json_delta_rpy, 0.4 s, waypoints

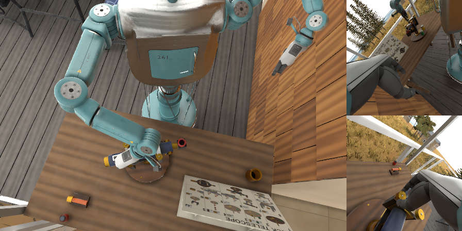R 516 -216 233, 1 -1 -100, 20 -98 1, 11, tips 13 28 124, 15 64 125, 6 44 63. L 171 460 306, 0 0 -100, -77 64 0, 33, tips 15 -14 124, 15 -80 125, 6 -44 74. Base. Camera 646 -71 1122, -34 6 -94, 10 99 2

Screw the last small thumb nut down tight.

{"right": {"position": {"x": -0.6, "y": 1.4, "z": 0.1}, "rotation": {"roll": 0.1, "pitch": 0.3, "yaw": -13.5}, "grip": 0.15, "thumb": {"thumb_x": 0.5, "thumb_y": -3.1, "thumb_z": 0.0}, "index": {"index_x": -0.3, "index_y": 3.3, "index_z": 0.2}, "middle": {"middle_x": 0.0, "middle_y": -0.4, "middle_z": 0.1}}, "left": {"position": {"x": -0.1, "y": 0.0, "z": -0.8}, "rotation": {"roll": -0.1, "pitch": 0.0, "yaw": 0.0}, "thumb": {"thumb_x": 0.1, "thumb_y": 0.0, "thumb_z": 0.0}, "index": {"index_x": 0.2, "index_y": 0.2, "index_z": 0.0}, "middle": {"middle_x": 0.0, "middle_y": 0.0, "middle_z": 0.1}}}
